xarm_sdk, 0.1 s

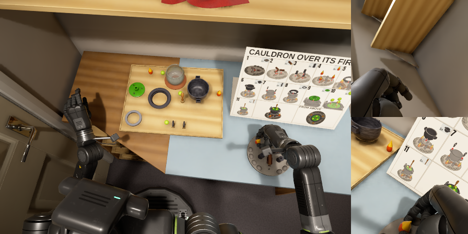R 376 -465 41, 0 24 -97, 100 0 0, 5, tips 15 31 124, 16 59 126, 7 45 63, -11 43 55, -22 42 50. L 521 213 154, 94 26 -24, -23 -9 -97, 22, tips 15 -21 124, 15 -72 125, 7 -43 74, -10 -40 66, -22 -39 60. Base. Camera 120 -179 927, 37 4 -93, 1 -100 -4
right.set_servo_cartesian([376.0, -465.1, 40.9, -179.9, -14.1, 90.1])
right.set_gripper_position(49)
right.move_thumb(15.1, 31.3, 124.2)
right.move_index(16.3, 59.0, 125.5)
right.move_middle(6.7, 44.5, 63.1)
right.move_ring(-10.5, 43.4, 55.4)
right.move_little(-22.1, 41.9, 50.3)
left.set_servo_cartesian([520.7, 212.8, 154.3, -104.1, -1.6, -74.3])
left.set_gripper_position(194)
left.move_thumb(14.6, -20.8, 124.0)
left.move_index(15.1, -72.3, 125.3)
left.move_middle(6.6, -43.2, 74.0)
left.move_ring(-10.1, -40.0, 66.1)
left.move_little(-21.5, -39.3, 59.5)
base.move(0.0, 0.0, 0.0)

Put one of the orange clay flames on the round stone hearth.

right.set_servo_cartesian([375.9, -466.1, 36.9, -179.9, -14.1, 90.1])
right.set_gripper_position(0)
right.move_thumb(16.0, 41.7, 121.4)
right.move_index(17.2, 48.0, 121.5)
right.move_middle(6.7, 44.6, 63.0)
right.move_ring(-10.8, 43.7, 55.2)
right.move_little(-21.7, 41.8, 50.3)
left.set_servo_cartesian([520.5, 212.8, 154.4, -104.2, -1.6, -74.3])
left.set_gripper_position(198)
left.move_thumb(14.8, -21.7, 123.8)
left.move_index(14.9, -72.3, 125.3)
left.move_middle(6.6, -43.3, 74.2)
left.move_ring(-10.2, -40.0, 65.4)
left.move_little(-20.9, -39.3, 59.0)
